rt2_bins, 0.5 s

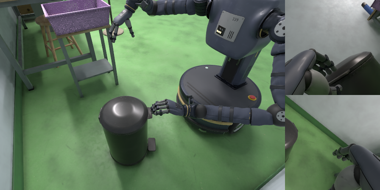R 554 -297 613, 0 0 -100, 100 0 0, 96, tips 15 -12 123, 21 106 124, 4 106 125, -13 107 122, -28 104 102. L 558 54 363, 75 -42 -51, -45 25 -86, 33, tips 15 -22 125, 21 -70 126, 4 -70 126, -12 -72 122, -27 -74 109. Camera 872 502 995, -34 -64 -69, -87 49 -2

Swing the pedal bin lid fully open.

0 128 128 128 128 128 128 0 128 128 128 128 128 128 128 128 128 128 128 128 128 128 128 140 121 123 123 121 127 220 127 122 128 128 136 128 128 136 128 128 134 128 128 134 128
